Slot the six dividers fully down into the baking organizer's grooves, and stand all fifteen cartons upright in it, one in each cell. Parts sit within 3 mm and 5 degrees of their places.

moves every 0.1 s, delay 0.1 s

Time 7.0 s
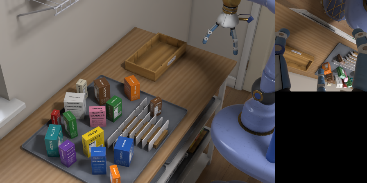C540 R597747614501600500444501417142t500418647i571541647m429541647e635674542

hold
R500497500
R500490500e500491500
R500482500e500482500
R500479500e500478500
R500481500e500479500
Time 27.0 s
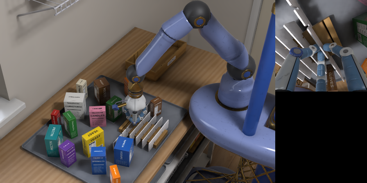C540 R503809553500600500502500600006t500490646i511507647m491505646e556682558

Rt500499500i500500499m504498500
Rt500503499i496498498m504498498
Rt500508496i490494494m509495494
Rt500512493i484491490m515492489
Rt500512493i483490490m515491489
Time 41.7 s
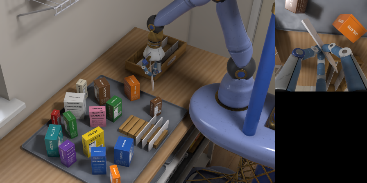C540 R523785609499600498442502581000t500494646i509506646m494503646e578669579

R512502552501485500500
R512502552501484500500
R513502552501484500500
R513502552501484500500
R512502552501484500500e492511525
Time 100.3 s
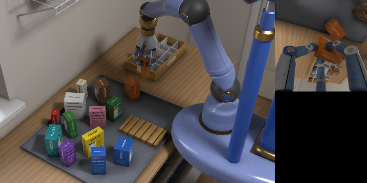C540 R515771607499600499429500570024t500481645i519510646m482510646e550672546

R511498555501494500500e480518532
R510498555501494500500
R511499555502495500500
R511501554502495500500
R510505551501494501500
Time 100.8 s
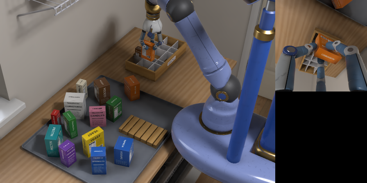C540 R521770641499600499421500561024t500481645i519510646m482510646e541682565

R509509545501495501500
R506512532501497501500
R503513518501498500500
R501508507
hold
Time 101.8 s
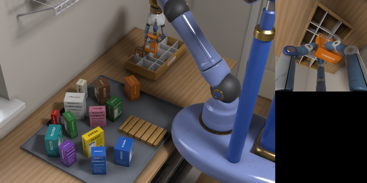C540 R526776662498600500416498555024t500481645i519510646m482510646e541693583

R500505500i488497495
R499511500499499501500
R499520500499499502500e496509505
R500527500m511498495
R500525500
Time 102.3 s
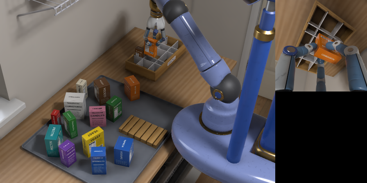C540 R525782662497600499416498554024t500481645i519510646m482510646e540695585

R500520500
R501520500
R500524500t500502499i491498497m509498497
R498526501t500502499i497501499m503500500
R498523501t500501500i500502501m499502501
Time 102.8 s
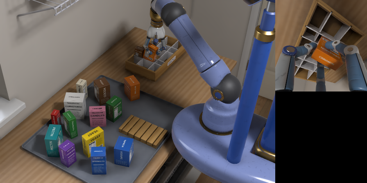C540 R526795661496600499416497554025t500480645i519508645m482509645e539700587

R499514501t500500499i501503501m499502501
Rt500499499i501503500m498503500
Rt500499500i501502500m498502500
Rt500494500i505504500m495504500
Rt500492501
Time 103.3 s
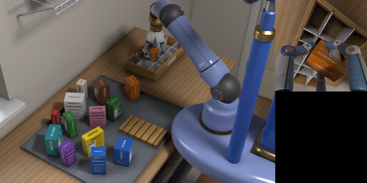C540 R525800662496600499416497554031t500477645i521511646m479511646e538702589

Rt500492501m496503501
Rt500495501
Rt500497501
Rt500500501
R500498500t500502500
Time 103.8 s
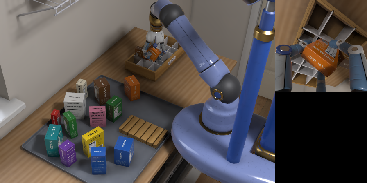C540 R525800662496600499416497554045t500468647i526514646m475515646e538702589

R500490500
R499481500t500502499m501500500
R495477495500502500500m500500501
R489480489500504500500m500500501
R478486478500507501500t500501500m499500500e490489478
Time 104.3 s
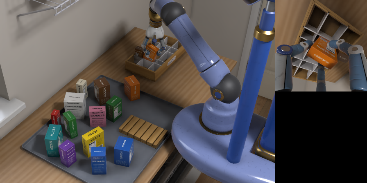C540 R524792660496600500417497556043t500470646i526514646m474515647e538699586

R469491468500511501500m500500499
R465494463499513501500
R464497462499513501500
R463498462499513501500
R463499461499513501500
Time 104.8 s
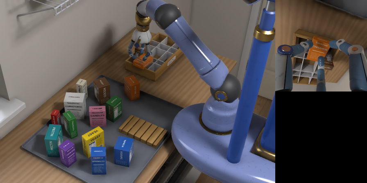C540 R508789644494600501429496570043t500471646i526514646m474515646e532693572

R463499462499513501500e487499471
R463499462499513501500e486501471
R463500461499513501500e488502472
R463500462499513501500e490502474
R463499462499513502500e491504475
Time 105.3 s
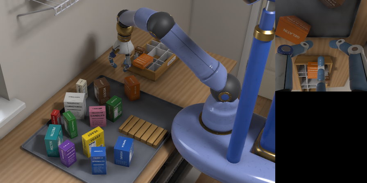C540 R486788621493600502451495587043t500471646i526514646m474515646e526692555

R463499462498513502500e491505475
R464499462498512501500e491507476
R463499462499512501500e491508476
R462499461499513502500e492509477
R463499461499513502500e492511478
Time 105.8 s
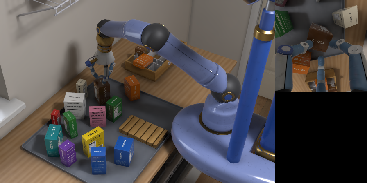C540 R465788600492600502474496597043t500471646i526514646m474515646e520696542

R463499462499513502500e491513480
R463499462499513502500e491514482
R463499462498513501500e491516484
R463499462498513502500e490518486
R463500462499513502500
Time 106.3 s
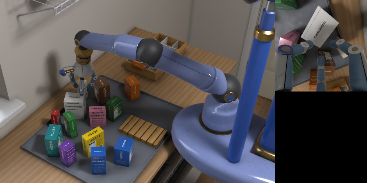C540 R445788579490599502499498600043t500471646i526514646m474515646e515703531

R463500461499513502500
R463500462498513502500
R464502464498512502500
R470505469499510502500
R477508476499508502500
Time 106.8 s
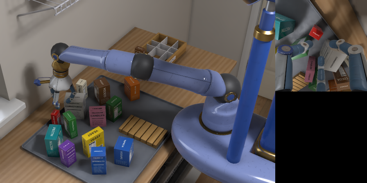C540 R427788560489599503521500598043t500471646i526514646m474515646e509716527

R487512488
R495515497
R499510500
hold
hold
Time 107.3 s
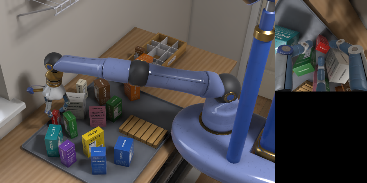C540 R420794553488599503528501596043t500471646i526514646m474515646e506724529

hold
R500489500t500496500i503502500m497502500
R502479502t500491500i507505500m492504500
R513477513502502498500t500486500i512507500m488507500
R523480525504503496500t500485500i514508500m486508500e506483494
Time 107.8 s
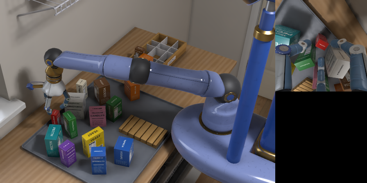C540 R421788554488599503529500596054t500464647i530517646m470517646e507722529

R531486533506504494500
R536492538507505493500
R538496540507505493500t500498500
R538498541508505493500
R538499541508505493500
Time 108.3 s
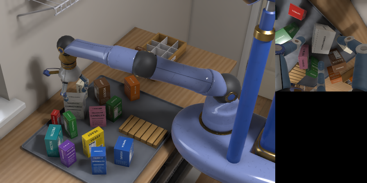C540 R439783574499599515536487593081t500452647i542524646m458524646e511712525

R538500540508505493500e502497496
R538500541508505493500e500501497
R537500541509505493500
R538500541509505493500
R538500541509505493500
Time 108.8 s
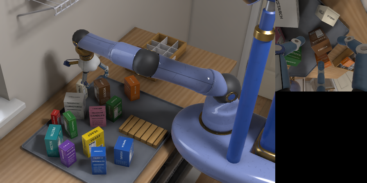C540 R458783594511596527541471587081t500451647i542524646m458524646e512710524

R538500541509505493500
R538500541509505494500
R538501540509505494500
R538501541509505494500e494510506
R538501541509504494500e493512507
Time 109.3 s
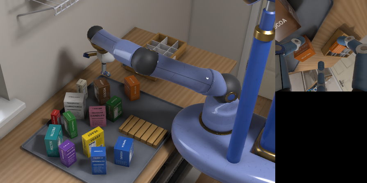C540 R479783616524589540544454577081t500451647i542524646m458524646e512710527

R538501540509504494500
R538502540510504495500
R537505540510504495500
R534511538509504495500
R529517533508503496500
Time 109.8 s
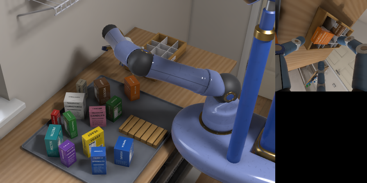C540 R501785640537577552544437564081t500451647i542524646m458524646e508716533

R518526520505501497500
R507533507
R501531501
R500523500501500500500
R500512500
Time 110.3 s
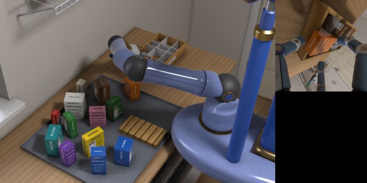C540 R508799647541573555543432559081t500451647i542524646m458524646e505726539

hold
hold
hold
R501507501500499500500
R502514501t500503500i497499500m503499500
R501516501t500509500i493496500m507496500e498512500
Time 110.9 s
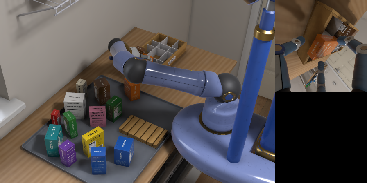C540 R508801647540573555543431559081t500451647i542524646m458524646e504729539

R500514501t500512500i489494500m510494500
R500508500t500511500i490494500m510494500
Rt500502499i497498499m504498499
Rt500502499i493496498m508496498
Rt500503498i489495497m511494497
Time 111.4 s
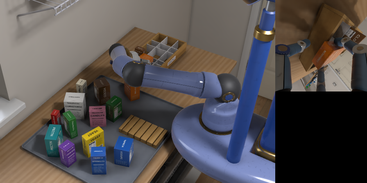C540 R509808648540573556543431559063t500464646i536520647m464520647e504733539

Rt500504499i489495498
hold
hold
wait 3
R500498500
R500494500
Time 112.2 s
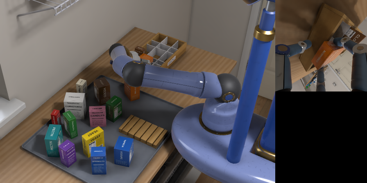C540 R509808648540573556543431559059t500467645i536519646m464519646e504733539

R500489500
R500486500
R501486500
R501488500
R500493500
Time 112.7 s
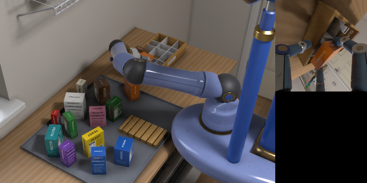C540 R509802648540573556543432559058t500467645i535516646m464516646e504729539

hold
hold
hold
hold
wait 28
R500489500
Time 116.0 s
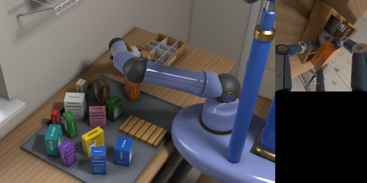C540 R509801648540573556543432559058t500467645i535516646m464516646e505728538

R501478498499500501500
R503477492496500503500
R505481484492500505500
R506488476488500508500
R508494470486500510500
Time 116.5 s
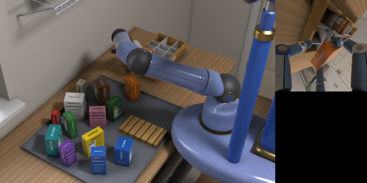C540 R509792644536578551545437563058t500467645i535516646m464516646e508718537

R509498468484500510500
R509500467483500511500
R509501468483500511500
R509502468483500511500e524469509
R508502468483500511500
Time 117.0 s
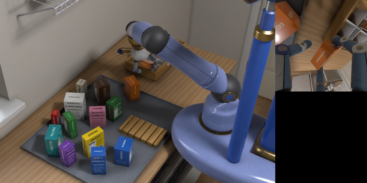C540 R513791626519594527555467577058t500467645i535516646m464516646e520696538

R508502468484500511500
R509502468484500511500
R509502467483499511500
R509502468483500511500
R509502468483500512500
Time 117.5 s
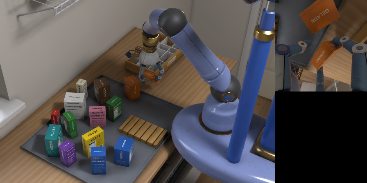C540 R517792607498600497557503582058t500467645i535516646m464516646e534682544

R509503468483500512500
R508503468484500511500
R508503468484500511500
R508504468483499511500e503501518
R508505470484499511500e499505519
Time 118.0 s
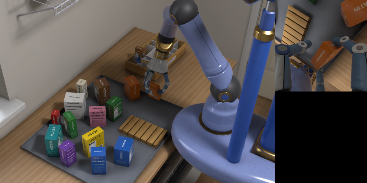C540 R522794587476591466551542575058t500467645i535516646m464516646e544677553

R507506473486500510500e497507519
R506508479489500508500
R504508486492500505500
R502505493496500503500
R501502498499500501500
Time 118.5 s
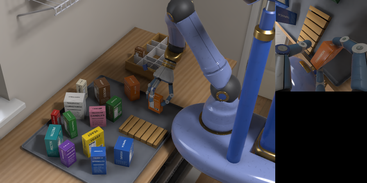C540 R524797575464578449544563565058t500467645i535516646m464516646e542680562

hold
hold
hold
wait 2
R500501500498500501500
R500503499497500502500
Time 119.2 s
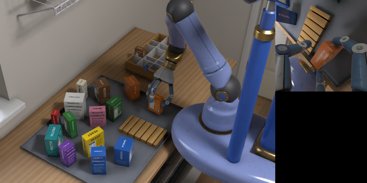C540 R524797574463577448543564564058t500467645i535516646m464516646e542681562

R500507500497500501500
R501510500
R500510500
R500508500m510498498
R500505500t500496500i494501499m506500499
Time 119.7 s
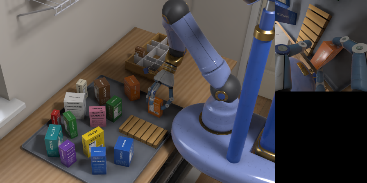C540 R524802574462574445542567561058t500467645i535516646m464516646e538685567

Rt500489501i502505500m498505500
Rt500484502i507508501m493508501
Ri508508501m493508501
Rm495506500
Rt500498500i503502500m498502500
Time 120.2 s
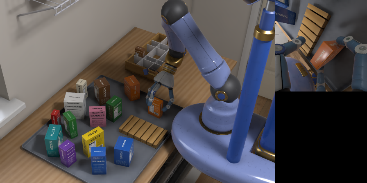C540 R524803574462574445542567561081t500451647i542524647m458524647e538686568

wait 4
Ri499500500
hold
hold
R500489500
R500478500t500503500i498499500m502499500
R501471499t500508500i493496500m507496500
R501470499t500512500i490494500m510494500
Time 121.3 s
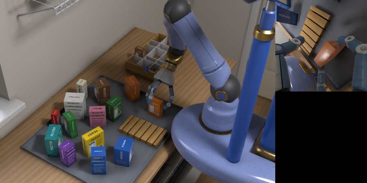C540 R524800574462575445542567562083t500450647i543525647m457525647e541682565

R501477499502502496500t500512500i490494500m510494500
R501486499505505491500t500512500i489494500m511494500
R503491498508509486500t500502499i498498499m502499499e521482468
R505492497512513481500t500505498i493496498m507496498
R506492496514515479500t500504500i496498500m504498500
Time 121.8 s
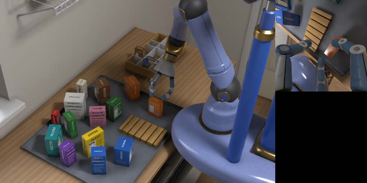C540 R525788574467581452552558563052t500467647i530518647m470517647e553672552

R506492497516516479500t500503501m503498501
R505492498517517480500t500499501i500500501m500500501
R504493498517516483500t500504499i494496499m506497499
R503497498515513487500t500501500i499499500m502499500
R502502499511509491500t500504499i496498499m504498499
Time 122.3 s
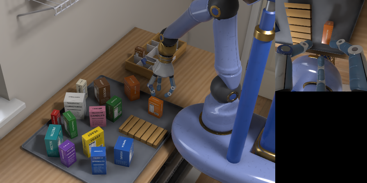C540 R529783574493599488585512551043t500470646i525515647m474515646e575664541

R500512500506505495500t500499500i502501500m499501500
R500522500503502498500
R499524501t500498501m498501501
R500519501
R501511501
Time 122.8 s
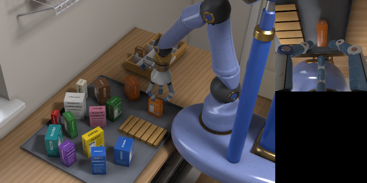C540 R529790574501600500590499543041t500471646i525514646m476514646e565666536

R501503500500500501500
R500500500
hold
R500501500
R499506501501499500500
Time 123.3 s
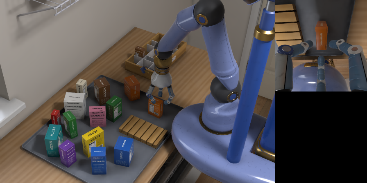C540 R530794574500600499590500544043t500471647i525515646m475515647e561667536

R499511503t500503500i498499501m503498500
R499514502t500509500i493496501m508495500
R500513501t500513500i490494500m511494500
R500508500501500501500t500503499i497498499m503498499
Rt500505498i493496497m506496497
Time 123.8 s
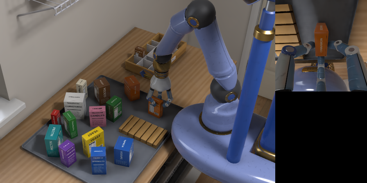C540 R529800575500600500590500544029t500478647i520512647m481511647e554669536

Rt500507496i490493494m508495495
Rt500509496i489492494m510495495
Rt500506498i493495497m505498498
R500498500t500505498i494495497
R500493500
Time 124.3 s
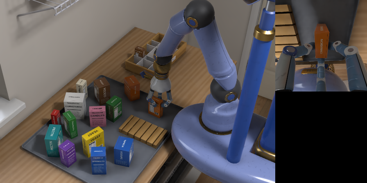C540 R529801575500600501590500544025t500479646i519512646m484509645e554669536

R500487500i494494497
R500482500
R500482500
R500489500
R500496500t500507497i492493496m506496497
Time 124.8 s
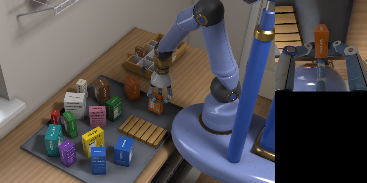C540 R529793575499600501590500544025t500479646i519511646m484509645e563666535

Rt500508497i491493496m507496497
Ri490492495
R500500501m507496497
R500497510
R499494521
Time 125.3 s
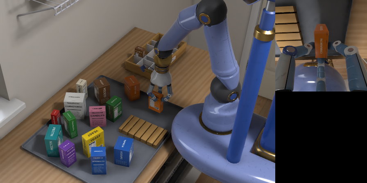C540 R529792575500600501590500544024t500479646i519511646m485509645e563666535

R498492534
R498490544
R498488550501500501500
R498487552
R498487553
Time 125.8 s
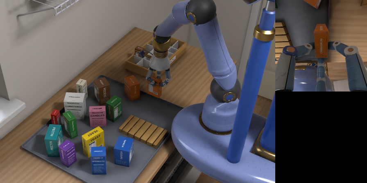C540 R528787597499600501590501544024t500479646i519511646m485509645e556669541

R498488553
R498488552
R498487552502499501500
R498487552t500509496i491492495m506496497
R498487553e484519529
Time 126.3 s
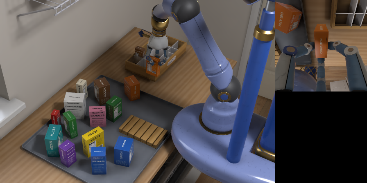C540 R527781623499600501589501545024t500479646i519511646m485509645e545676555

R498487553
R498488552502500501500
R498490549
R498493545
R498501532
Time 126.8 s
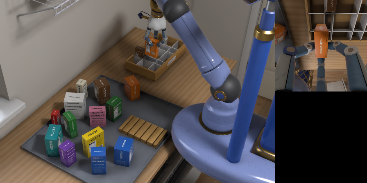C540 R526775654498600501589501545024t500479646i519511646m485509645e539688573

R499506518
R500504507
hold
R500500500
hold
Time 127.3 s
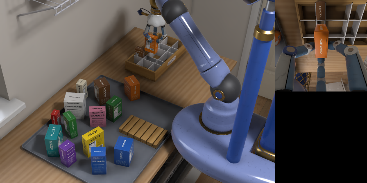C540 R526776661498600502589501545024t500479646i519511646m485509645e539694581

R500501500
R500505499500500501500
R501510499
R501516500
R500520500
R500518500
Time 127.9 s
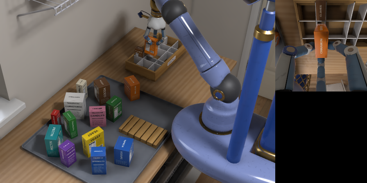C540 R526781661497600502589502545024t500479646i519511646m485509645e539695582

R500514499
R500507500
hold
R500499500
hold
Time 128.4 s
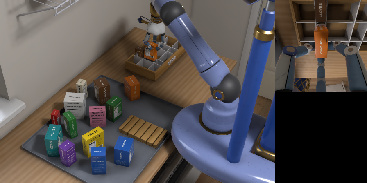C540 R526787661497600502589502545024t500479646i519511646m485509645e538697583

R500500500i492491496m505496498
R499506500
R499512500
R499518500500500499500
R500523500t500507497i493493497m504497498
R500523500t500502499i498498499m501499499
